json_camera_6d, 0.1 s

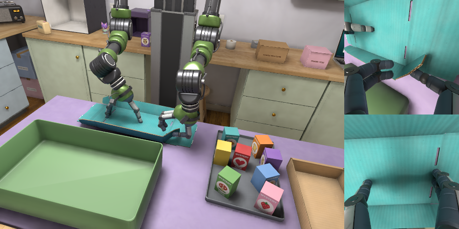R -207 10 956, -7 82 56, -97 -18 15, 126, tips 0 -74 146, 12 72 147, -12 73 146. L -15 68 847, -56 59 58, 78 61 13, 28, tips 0 23 127, 12 -23 129, -12 -22 129. Base. Camera 577, 6 -82 -57
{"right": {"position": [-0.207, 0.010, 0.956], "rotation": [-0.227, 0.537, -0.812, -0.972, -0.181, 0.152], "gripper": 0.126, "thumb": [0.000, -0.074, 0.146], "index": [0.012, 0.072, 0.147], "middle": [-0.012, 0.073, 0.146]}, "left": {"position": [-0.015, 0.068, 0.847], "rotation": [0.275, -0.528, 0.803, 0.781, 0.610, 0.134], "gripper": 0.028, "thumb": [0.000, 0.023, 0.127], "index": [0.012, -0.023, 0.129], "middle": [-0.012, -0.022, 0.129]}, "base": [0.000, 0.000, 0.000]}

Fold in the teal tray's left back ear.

{"right": {"position": [-0.209, 0.020, 0.966], "rotation": [-0.230, 0.544, -0.807, -0.972, -0.176, 0.158], "gripper": 0.115, "thumb": [0.000, -0.062, 0.149], "index": [0.012, 0.063, 0.150], "middle": [-0.012, 0.060, 0.150]}, "left": {"position": [-0.046, 0.048, 0.874], "rotation": [0.276, -0.531, 0.801, 0.780, 0.611, 0.136], "gripper": 0.034, "thumb": [0.000, 0.026, 0.129], "index": [0.012, -0.025, 0.130], "middle": [-0.012, -0.024, 0.130]}, "base": [0.000, 0.000, 0.000]}
